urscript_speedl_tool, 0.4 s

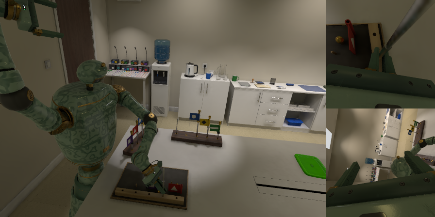R -391 7 793, 63 21 75, 28 84 -47, 110. L 29 824 791, 63 71 -32, -45 0 -89, 9. Base. Camera 901, 1 40 92, 100 -3 0

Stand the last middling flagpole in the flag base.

speedl(in_tool([0.000, 0.000, 0.000, 0.00, 0.00, 0.00]), a=5) # right
rq_move(0) # right
speedl(in_tool([0.049, -0.089, -0.103, 0.19, 0.00, -0.19]), a=5) # left
rq_move(255) # left
set_base([0.000, 0.000, 0.000])
